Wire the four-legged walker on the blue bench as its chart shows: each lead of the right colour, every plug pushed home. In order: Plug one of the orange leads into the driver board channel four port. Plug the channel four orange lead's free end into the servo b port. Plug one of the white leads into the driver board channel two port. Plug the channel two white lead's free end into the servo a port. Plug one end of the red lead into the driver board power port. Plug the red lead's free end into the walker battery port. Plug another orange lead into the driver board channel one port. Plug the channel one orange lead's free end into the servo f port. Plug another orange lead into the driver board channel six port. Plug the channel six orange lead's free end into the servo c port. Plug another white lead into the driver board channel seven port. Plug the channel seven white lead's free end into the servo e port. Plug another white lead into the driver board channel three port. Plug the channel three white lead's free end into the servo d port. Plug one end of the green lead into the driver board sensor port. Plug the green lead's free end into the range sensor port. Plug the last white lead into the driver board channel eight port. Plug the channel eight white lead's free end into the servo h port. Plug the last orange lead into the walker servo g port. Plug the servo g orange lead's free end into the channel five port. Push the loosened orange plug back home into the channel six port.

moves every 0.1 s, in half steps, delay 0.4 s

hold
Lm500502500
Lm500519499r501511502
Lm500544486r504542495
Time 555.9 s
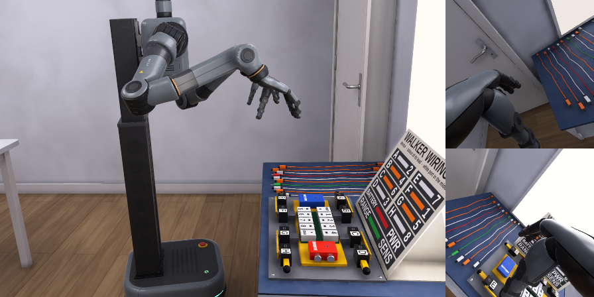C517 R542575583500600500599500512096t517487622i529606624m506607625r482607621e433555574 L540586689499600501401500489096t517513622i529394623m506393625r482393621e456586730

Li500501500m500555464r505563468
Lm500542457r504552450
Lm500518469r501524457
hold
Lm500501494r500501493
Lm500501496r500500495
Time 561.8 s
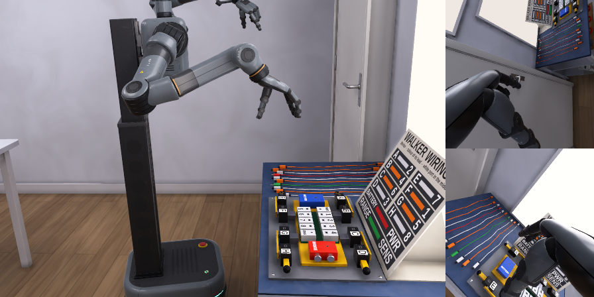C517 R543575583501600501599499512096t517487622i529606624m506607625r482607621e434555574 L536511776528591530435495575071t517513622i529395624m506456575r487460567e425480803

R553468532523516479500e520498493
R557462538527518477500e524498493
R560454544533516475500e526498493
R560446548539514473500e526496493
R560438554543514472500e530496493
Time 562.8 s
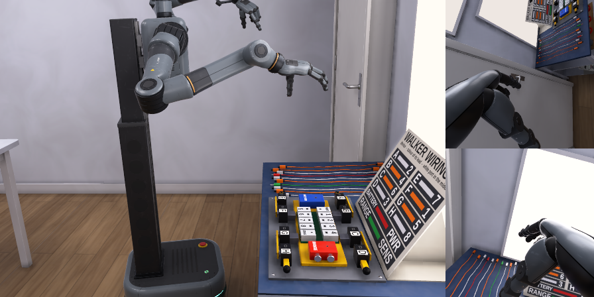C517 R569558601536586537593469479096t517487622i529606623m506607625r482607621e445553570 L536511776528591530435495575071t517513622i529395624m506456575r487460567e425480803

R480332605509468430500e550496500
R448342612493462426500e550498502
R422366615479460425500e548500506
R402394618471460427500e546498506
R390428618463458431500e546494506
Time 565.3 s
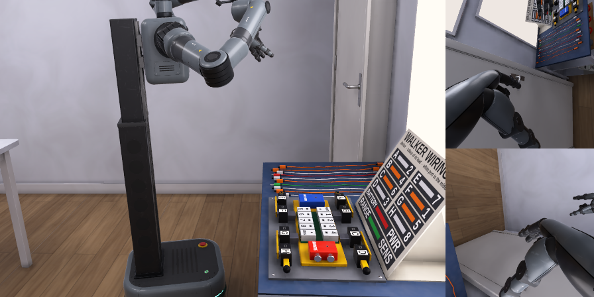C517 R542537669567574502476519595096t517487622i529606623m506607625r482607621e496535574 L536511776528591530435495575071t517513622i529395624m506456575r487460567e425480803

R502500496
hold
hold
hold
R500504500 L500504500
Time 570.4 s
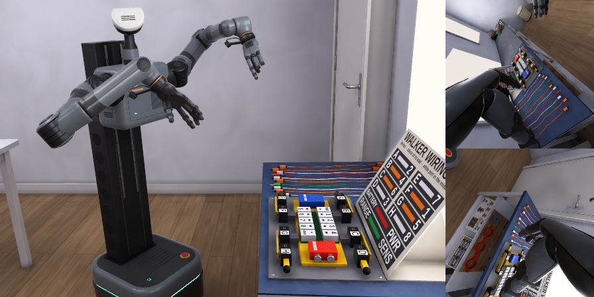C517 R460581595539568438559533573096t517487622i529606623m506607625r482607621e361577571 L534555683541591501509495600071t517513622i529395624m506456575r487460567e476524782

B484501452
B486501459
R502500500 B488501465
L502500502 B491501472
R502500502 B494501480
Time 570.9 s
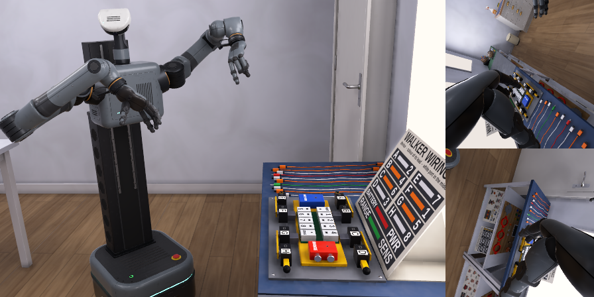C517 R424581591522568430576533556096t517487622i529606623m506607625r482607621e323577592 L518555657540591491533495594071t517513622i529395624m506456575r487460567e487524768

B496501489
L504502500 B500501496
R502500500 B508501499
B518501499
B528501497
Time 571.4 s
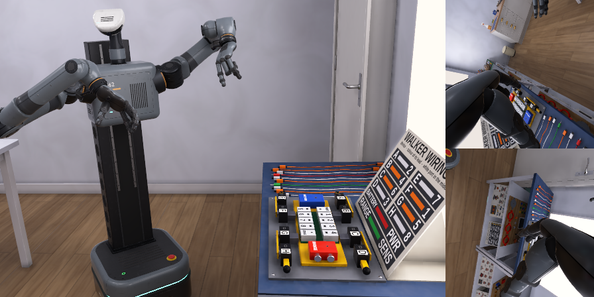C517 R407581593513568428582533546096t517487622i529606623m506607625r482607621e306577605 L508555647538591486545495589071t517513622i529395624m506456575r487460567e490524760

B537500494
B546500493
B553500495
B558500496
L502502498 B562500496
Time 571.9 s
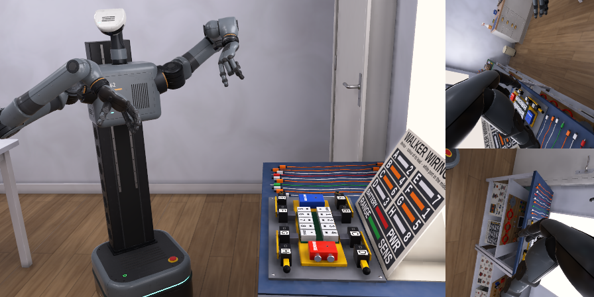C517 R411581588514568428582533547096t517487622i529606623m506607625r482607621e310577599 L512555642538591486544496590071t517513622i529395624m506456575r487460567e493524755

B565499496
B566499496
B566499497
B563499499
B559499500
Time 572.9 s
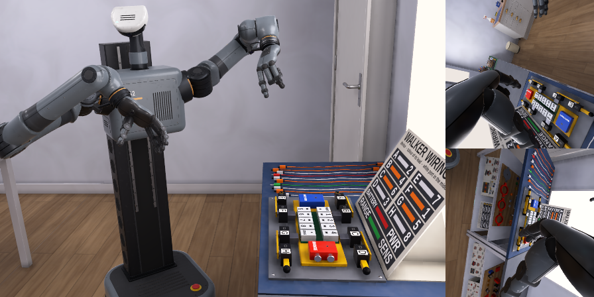C517 R442581529513568428582533546096t517487622i529606623m506607625r482607621e341577543 L543555583538591486545495589071t517513622i529395624m506456575r487460567e525524697

B509499502
B503499506
B502500514
B503500525
R504502498 L504502500 B505500536
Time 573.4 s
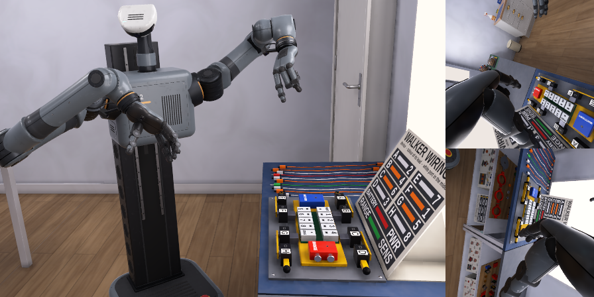C517 R451582512512568428583533546096t517487622i529606623m506607625r482607621e350577526 L552555565538592486545495589071t517513622i529395624m506456575r487460567e535524679

B507500546
B508500554
R502498502 B510500562
L500498502 B511500568
B511500574
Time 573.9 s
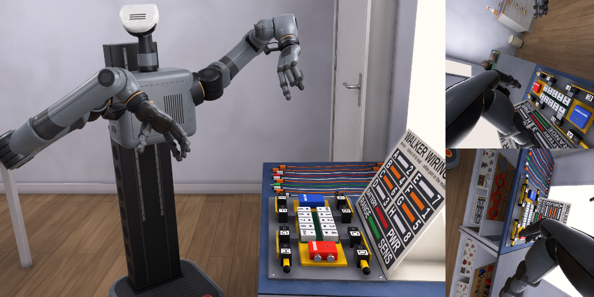C517 R460581513517568429579533551096t517487622i529606623m506607625r482607621e358577519 L557555573539591488539495592071t517513622i529395624m506456575r487460567e532524685

L502502502500498500500 B512500577
R500500502 B513501579
B512501579
B512501577
L498498500 B512501573
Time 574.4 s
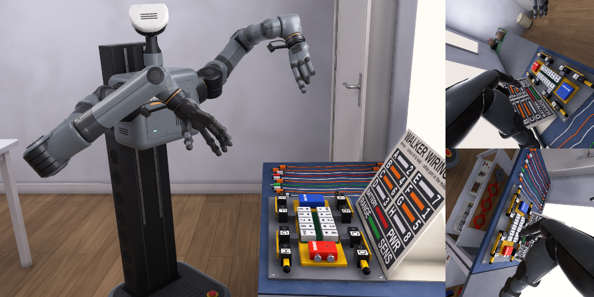C517 R490581519534568435565533568096t517487622i529606623m506607625r482607621e390577501 L570555601541591498516495599071t517513622i529395624m506456575r487460567e519524704

B511500568
B509500561
B508500553
B507500544
R498500498 L500500498 B506500534
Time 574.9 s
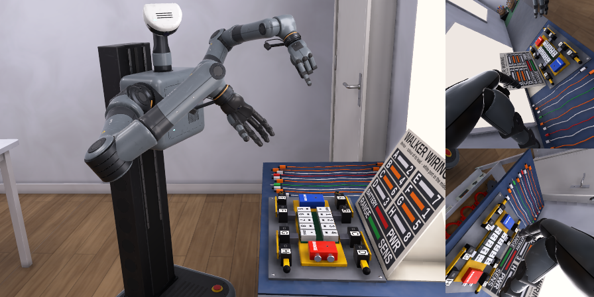C517 R523581536551568447543533584096t517487622i529606623m506607625r482607621e432577490 L576555638539591510486495599071t517513622i529395624m506456575r487460567e497524721

B504500522
B502500510
R498498498 L498498496500502500500
hold
R498500498
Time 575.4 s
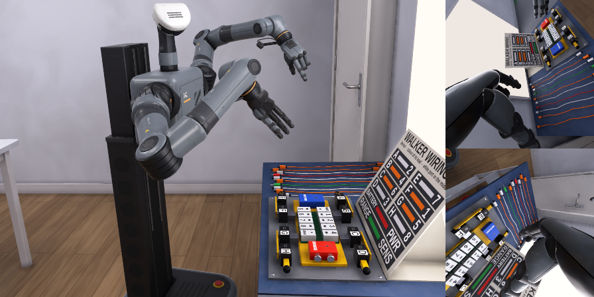C517 R541581553560568458526533591096t517487622i529606623m506607625r482607621e461577490 L574555662537591517468496595071t517513622i529395624m506456575r487460567e481524729

hold
hold
hold
L500500496i500501501
L501506474498506504500t500494502i499511502
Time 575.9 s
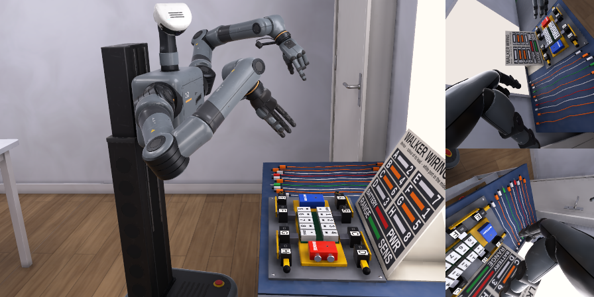C517 R542581554561568459524533591096t517487622i529606623m506607625r482607621e463577490 L573555664537591517467496594071t517513622i529395624m506456575r487460567e479524730

L502514450498512510500t500489502i498517500
L503520428499514514500t500488501
L505522414497518516500t500489499i499510492
L504524406495520518500t500491494i499510486
L504526400495520518500t500488487i499510486
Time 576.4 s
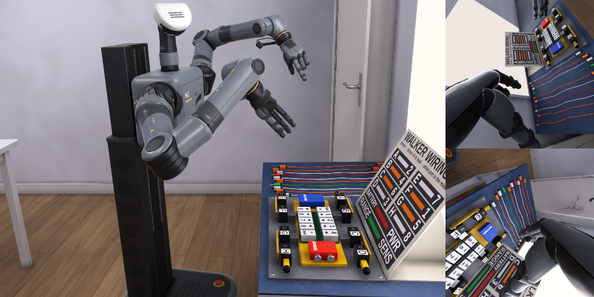C517 R542581554561568459524533591096t517487622i529606623m506607625r482607621e463577490 L574555661536592516469496595068t517512622i529398625m506456575r487460567e482525730

L504526398497520516500t500488486i499510492
L504528398497522516500t500489489i499510497e602544442
L502532400495522518500t500490495i499511500e588534435
L502540404495520518500t500490498i499505500
L503552412497518514500t500489500i499505500
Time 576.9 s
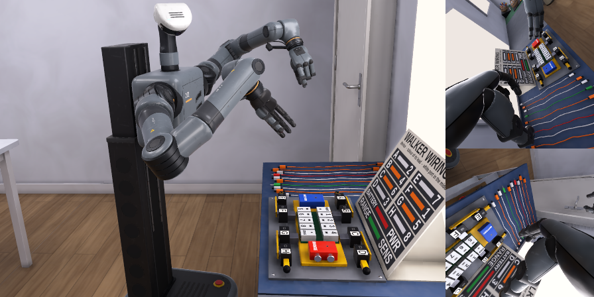C517 R542581554561568459524533591096t517487622i529606623m506607625r482607621e463577490 L574562637523597508486495599037t517492618i527422612m506456575r487460567e512537726

L503566422496516512500i500504500
L502580438496512510500t500501500i500503499r500500499
L502592454496510508500t501496497i499510495m500500498r500500498
L501600472496506504500t500501500i500501500m500500501r500500499
L501602484498502502500t500498500m500500501r500500501e502542494
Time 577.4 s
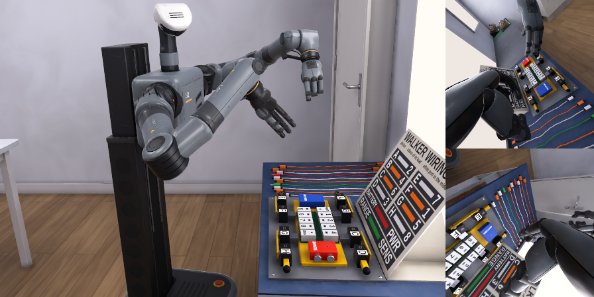C517 R542581554561568459524533591096t517487622i529606623m506607625r482607621e463577490 L575572610507600503507497600014t517475608i526434609m506456575r487460567e536548708

L500604494498502500500t500497499i500501500m500500501r500499500e496538502
L500606500t500498500i500498501r500500501e494536504
L498606502
L500604502
L500604502
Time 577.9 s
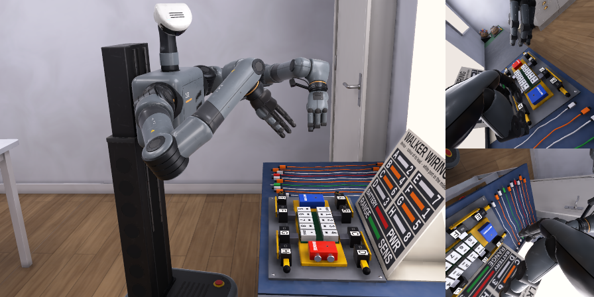C517 R542581554561568459524533591096t517487622i529606623m506607625r482607621e463577490 L575598598500600501515499599008t518472607i525439608m506456575r487460566e541561700

L500602500
L500590500
L498576500
L500560502
L500544502e498514494
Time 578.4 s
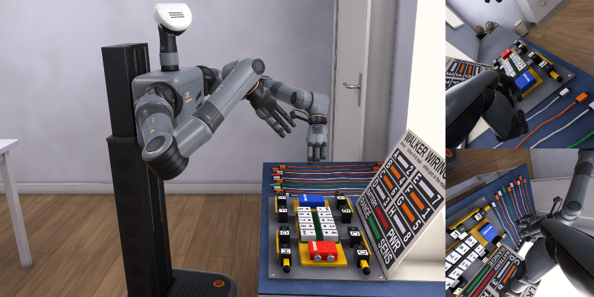C517 R542581554561568459524533591096t517487622i529606623m506607625r482607621e463577490 L575628598500600500516500599007t518470607i525437609m506456575r487460567e540573699

L498522500e500502498
L500504500
hold
L500500500
Lt500498501i500502500
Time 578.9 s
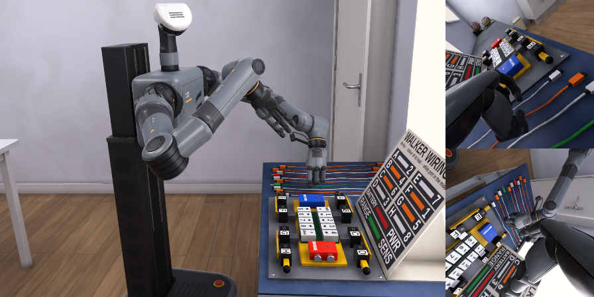C517 R542581554561568459524533591096t517487622i529606623m506607625r482607621e463577490 L575647599500600500516500599007t518470607i525437609m506456575r487460567e538581697

L502502502500506500500t500497499i500503498m500500499r500500499
L504504504502510500500t500499500i500502500m500500499r500500499
L504506504502508500500t500498499i500503499
L502508502t501494497i500506497m500500497r500500497
L500510500t500501500i500501500m500500501r500500501
L498510500t499502501i500498501
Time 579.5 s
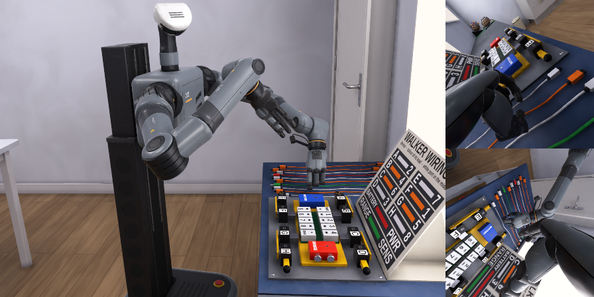C517 R542581554561568459524533591096t517487622i529606623m506607625r482607621e463577490 L575648599500600500516500599005t518469608i525438609m506456575r487460567e538581697

L500510500t499503502i500496502r500500502
L500510500
L500510500
L500510500
L500510500
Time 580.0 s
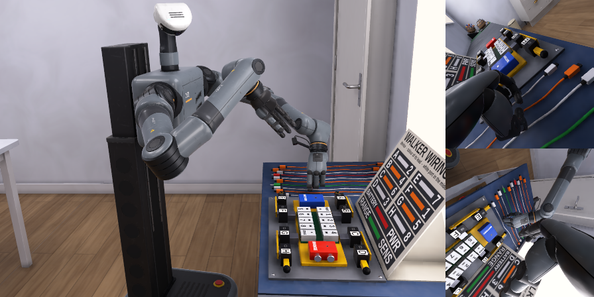C517 R542581554561568459524533591096t517487622i529606623m506607625r482607621e463577490 L576651599500600501521499598001t518467607i525442608m506456574r487460566e539582695

L500510500
L500510500
L500510500
L500500500
hold
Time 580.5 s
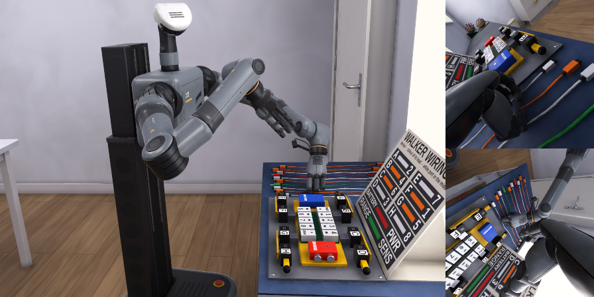C517 R542581554561568459524533591096t517487622i529606623m506607625r482607621e463577490 L576654599500600501521499598003t517468608i525440609m506456575r487460567e539583695

L500500500i500500501
hold
hold
hold
Lt500498500i500503500
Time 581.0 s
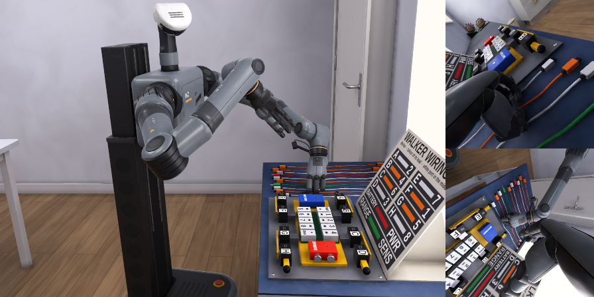C517 R542581554561568459524533591096t517487622i529606623m506607625r482607621e463577490 L576654599500600501521499598003t517468607i525440609m506456575r487460567e538584694

Lt500495500i499505500
Li499506500
Lt500496500i499506499
Lt500497500i499506499
Lt500497500i499505499
Lt500497500i499505499
L500502500t500496500i499505499
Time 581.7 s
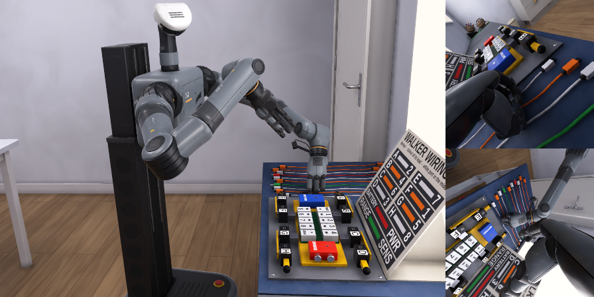C517 R542581554561568459524533591096t517487622i529606623m506607625r482607621e463577490 L576654599500600500521500598000t517464608i525444610m506456575r487460567e538584694

Lt500496500
Lt501498498i500503498
Lt501493496i499507495m500500497r500500498
Rt500502501i500498501m500498500r500498500 L500500500t501489493i499510492r500500497
R500500504t500507502i499493501m500492500r501492500 L500478502t502488493i499511492m500500497
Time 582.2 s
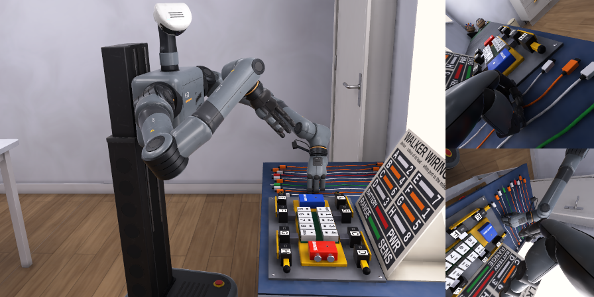C517 R542581554561568459524533591096t517487622i529606623m506607625r482607621e463577490 L576654599500600500521499598000t517461608i524449609m506456575r487460567e538584694

R500500510502500500500t500511501i499489501m500488500r501488500 L502448500498496500500t502488494m500500497r500500497
R500502512t500511501i499488500m500488500r501488500 L508424500498490500500m500500497r500500497
R501502514502500500500t500512500i499488500m500488500r501488500 L512410500500486500500m500500497r500500497
R501502514504500500500t500512500i499488500m500488500r501488500 L514406499500482502500m500500497r500500497
R503502516t500512500i499488500m500488500r501488500 L516406499500480502500m500500497r500500497e506454512
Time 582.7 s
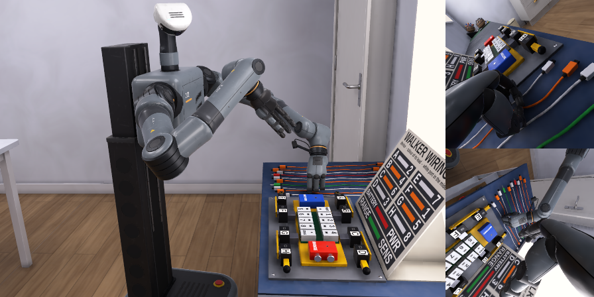C517 R542581554561568459524533591096t517490623i529603624m506604625r482604621e463577490 L576652599500600501521499598000t517461608i524450609m506456572r487460564e538583695

R503502518502500500500t500512500i499488500m500488500r501488500 L520406497500480500500m500500497
R501502520504502500500t500511500i499488500m500488500r501488500 L526406497500482500500m500500497r500499498
R501504520504502502500t500510500i500495500m500489500r501493500 L536410499500482502500m500500497
R503504522504500502500t500508500i500495500m500495500r500495500 L546416496500480500500m500499498r500499499
R505504524506500500500t500502500i500497500m500497500r500497500 L556424494500482500500r500499499
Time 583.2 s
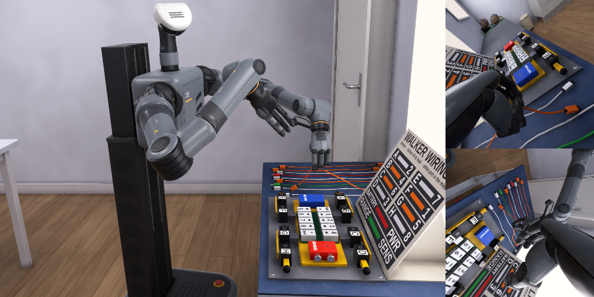C517 R543582558561569461524531592058t517509624i527583625m506584625r484584621e466578491 L579629599500600500506500600000t517461608i524450609m506456567r487460560e539573700

R503504524506500500500i500499500 L564432494500484500500r500499499
R503504526504500500500t500505499i500497499m500497499 L574442495500484500500r500499499
R503504528504500500500t500502500i500499500m500499500 L582450495500484500500e520472455
R505504528506500500500t500504499i500497500m500499500 L582456493500486500500
R507506528506502502500t500499500i500500501m500501500 L578460493500488498500
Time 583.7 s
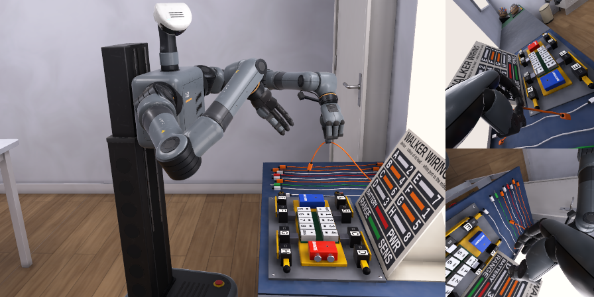C517 R543583563560571462525528593033t517522624i526572625m506571625r485572621e471579493 L589607598500600500490500599000t517461608i524450609m506455564r487459558e542564697

R509506528506502500500 L564468496500490498500
R509504530506500500500i500501500 L548474498500492498500
R511504530506500500500 L526468499500494498500
R515506525504500500500 L508456500
R517506523504500500500 L494438496
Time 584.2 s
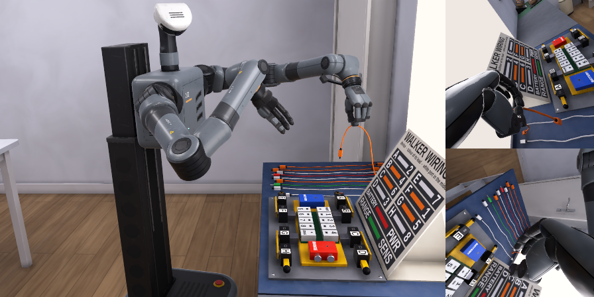C517 R545584572559573466526523594028t517525623i526569625m506569624r485571621e478580496 L612591596499600500474500597000t517461608i524450609m506455564r486458556e548557684

R521504521504500500500 L484420495
R521504517 L474410493e498456498
R523504513 L466408489
R522504509 L456410488
R520502507 L449410484
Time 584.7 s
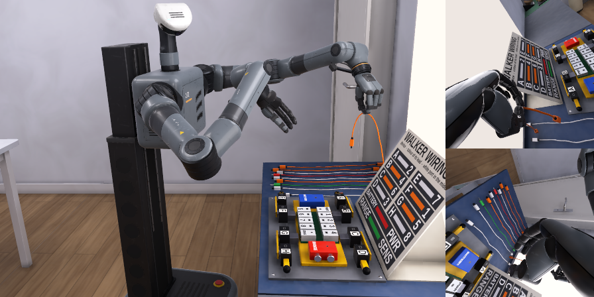C517 R549586579559574469526519595030t517523623i526570625m506570624r485571621e484582500 L618579596499600499470500595000t517461608i524450609m506455564r486458556e549552677

R520502505 L439414480
R520502503 L429418477
R518502503502500500500 L421428475e490462504
R516502505 L415438473e488464506
R514502505 L417452475
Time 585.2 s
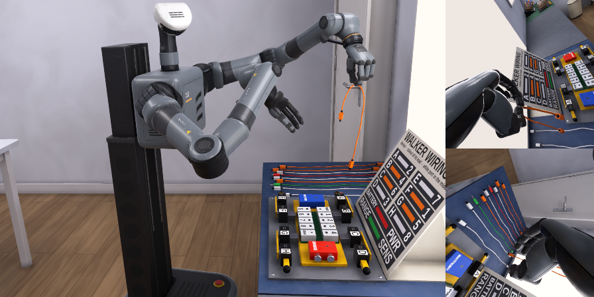C517 R555587583559575469526518595030t517523623i526570625m506570624r485571621e489583504 L608554593500600499470501595000t517461608i524450609m506455564r486458556e548541677

R514502503 L425462477
R514500503 L435478480
R512500504 L443494482
R510502502 L453500486
R508502502 L462500487
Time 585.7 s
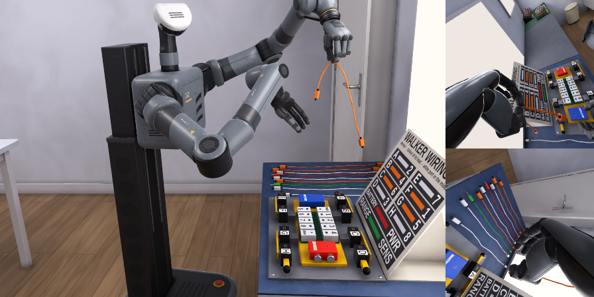C517 R560588584559575470526518595030t517523623i526570625m506570624r485571621e491583506 L586536586500600500470501595000t517461608i524450609m506455564r486458556e546532678

L472500489
L480500493
R500500500 L488500496
hold
hold
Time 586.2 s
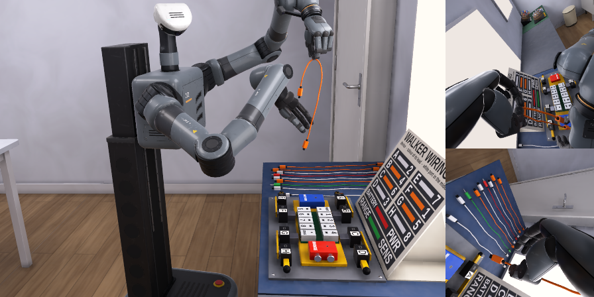C517 R563588585559575470526518595030t517523623i526570625m506570624r485571621e493583507 L572533581500600500470500595000t517461608i524450609m506455564r486458556e545531679

hold
hold
hold
hold
hold
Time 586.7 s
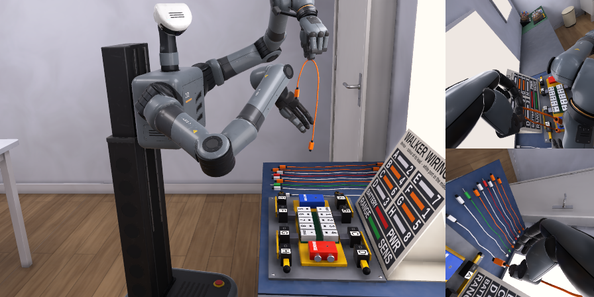C517 R563588585559575470526518595030t517523623i526570625m506570624r485571621e493583507 L569533580500600500470500595000t517461608i524450609m506455564r486458556e545530679

hold
hold
hold
hold
hold
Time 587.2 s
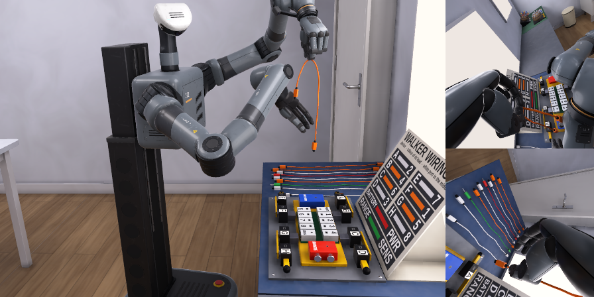C517 R563588585559575470526518595030t517523623i526570625m506570624r485571621e493583507 L569533580500600500470500595000t517461608i524450609m506455564r486458556e545530679

hold
hold
hold
hold
hold
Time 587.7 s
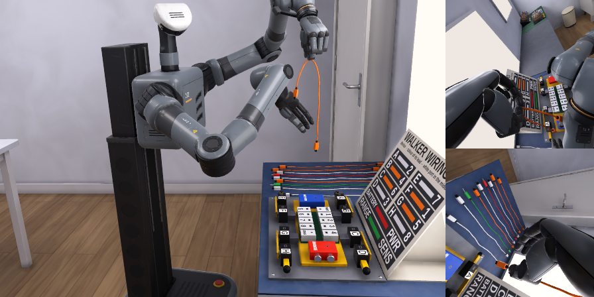C517 R563588585559575470526518595030t517523623i526570625m506570624r485571621e493583507 L569533580500600500470500595000t517461608i524450609m506455564r486458556e545530679

hold
hold
hold
R510512494500492502500i500501500
R522524487500482504500
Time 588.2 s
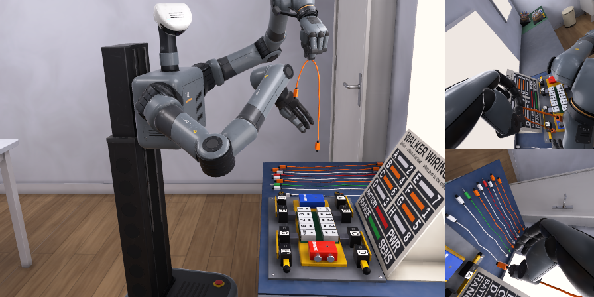C517 R563588585559575470526518595030t517523623i526570625m506570624r485571621e493583507 L569533580500600500470500595000t517461608i524450609m506455564r486458556e545530679

R527532481500476504500
R529534481500474504500
R529534483500474504500
R527530485500476504500
R522524487502482502500
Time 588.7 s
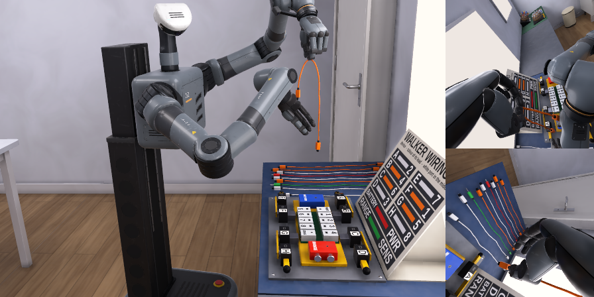C517 R566591584560576474520518596030t517523623i526570625m506570624r485571621e492585507 L569533580500600499470500595000t517461608i524450609m506455564r486458556e545530679

R516518489502486502500
R508510494
hold
hold
hold
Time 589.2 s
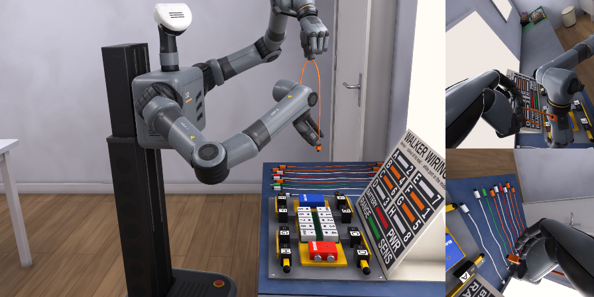C517 R573600580561578488497518598030t517523623i526571625m506570624r485571621e489589507 L569533580500600500470500595000t517461608i524450609m506455564r486458556e545530679

hold
hold
hold
hold
R500500500500500496500t500503500i500496500m500497500r500496500
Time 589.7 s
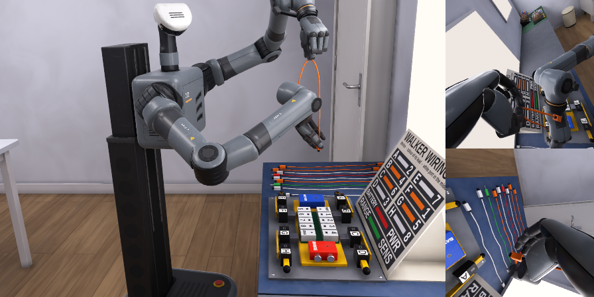C517 R574601579561579490493518598030t517523623i526571625m506570624r485571621e489589507 L569533580500600500470500595000t517461608i524450609m506455564r486458556e545530679

R502500500500498492500t500504500i499495500m500496500r500495500
Rt500504500i499495500m500496500r500495500
R500498500500500498500t500504500i499494500m500496500r500494500
Rt500503500i499494500m500496500r500495500
Rt500503500i499494499m500496500r500494500
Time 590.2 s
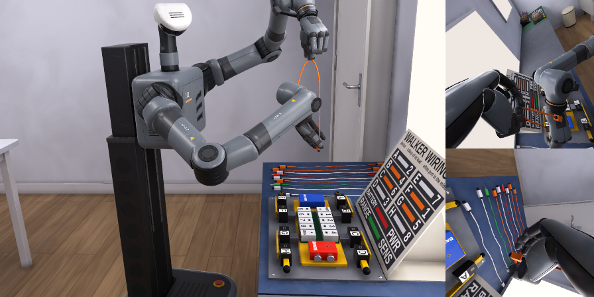C517 R574601579562578490494518598029t517524623i526570625m506570624r485570621e489589507 L569533580500600500470500595000t517461608i524450609m506455564r486458556e545530679

Rt500503500i499494499m500496500r501494500
Rt500504500i500495500m500496500r501494500
Rt500504500m500496500r501494500
Rt500499500i500501500m500496500r501494500
Rm500498500
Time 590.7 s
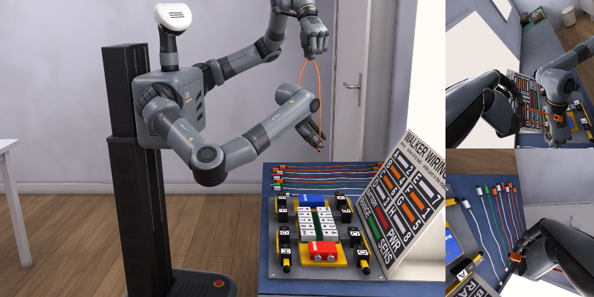C517 R575601579564576490493518598016t517529623i525561625m506563624r486561621e488590507 L569533580500600500470500595000t517461608i524450609m506455564r486458556e545530679

Rt501515496i499491497m500497499r500499499
Rt503530488i499482493m500494496
Rt505539480i498476489m500490494r500501500
Rt506536482m500488494
Rm500487494r500499500
